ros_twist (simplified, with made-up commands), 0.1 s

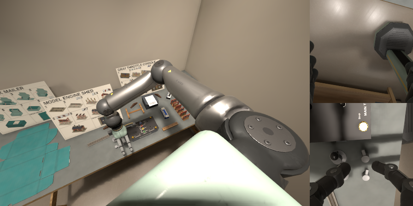R 459 -31 85, 0 -1 -100, -99 15 0, 30, tips 0 -25 145, 23 103 129, 0 23 146, -23 103 129. L 318 485 383, 0 0 -100, 0 -100 0, 126, tips 0 76 145, 23 -74 147, 0 -74 147, -23 -74 147. Base. Head -34 49. Camera 119 -41 741, 54 -37 -75, -57 -82 0

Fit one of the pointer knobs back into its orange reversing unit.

right_twist: {linear: {x: -0.014, y: 0.034, z: -0.113}, angular: {x: 0.01, y: -0.02, z: 0.04}}
right_gripper: {position: 0.030}
right_thumb: {thumb_x: 0.000, thumb_y: 0.000, thumb_z: 0.000}
right_index: {index_x: 0.000, index_y: 0.000, index_z: 0.000}
right_middle: {middle_x: 0.000, middle_y: 0.000, middle_z: 0.000}
right_ring: {ring_x: 0.000, ring_y: 0.000, ring_z: 0.000}
left_twist: {linear: {x: 0.000, y: 0.000, z: 0.000}, angular: {x: 0.00, y: 0.00, z: 0.00}}
left_gripper: {position: 0.126}
left_thumb: {thumb_x: 0.000, thumb_y: 0.000, thumb_z: 0.000}
left_index: {index_x: 0.000, index_y: 0.000, index_z: 0.000}
left_middle: {middle_x: 0.000, middle_y: 0.000, middle_z: 0.000}
left_ring: {ring_x: 0.000, ring_y: 0.000, ring_z: 0.000}
cmd_vel: {linear: {x: 0.000, y: 0.000}, angular: {z: 0.00}}
head: {pan: 0.00, tilt: 0.00}
